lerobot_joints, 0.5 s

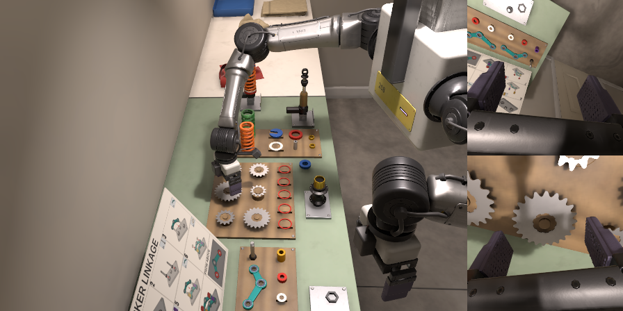R joints 85 25 -124 86 -93 53 -131, 531 -151 65, 0 0 -100, -25 97 0, 94. L joints 4 99 10 113 103 -99 25, 371 498 433, 0 0 -100, 0 100 0, 94. Torso joints 536. Base. Camera 651 876 1040, -11 -76 -64, -98 19 -6
{"right_j1.pos": 84.7, "right_j2.pos": 25.0, "right_j3.pos": -124.5, "right_j4.pos": 85.9, "right_j5.pos": -92.9, "right_j6.pos": 53.1, "right_j7.pos": -131.1, "right_grip.pos": 100, "left_j1.pos": 3.6, "left_j2.pos": 98.7, "left_j3.pos": 9.9, "left_j4.pos": 113.0, "left_j5.pos": 103.5, "left_j6.pos": -98.8, "left_j7.pos": 24.5, "left_grip.pos": 100, "t1.pos": 535.7, "forward.pos": 0.0, "left.pos": 0.0, "turn_left.pos": 0.0}

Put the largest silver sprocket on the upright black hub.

{"right_j1.pos": 82.3, "right_j2.pos": 23.9, "right_j3.pos": -124.4, "right_j4.pos": 82.5, "right_j5.pos": -93.0, "right_j6.pos": 52.0, "right_j7.pos": -133.2, "right_grip.pos": 100, "left_j1.pos": 3.6, "left_j2.pos": 98.8, "left_j3.pos": 9.9, "left_j4.pos": 113.0, "left_j5.pos": 103.5, "left_j6.pos": -98.8, "left_j7.pos": 24.5, "left_grip.pos": 100, "t1.pos": 535.7, "forward.pos": 0.0, "left.pos": -0.1, "turn_left.pos": 0.0}
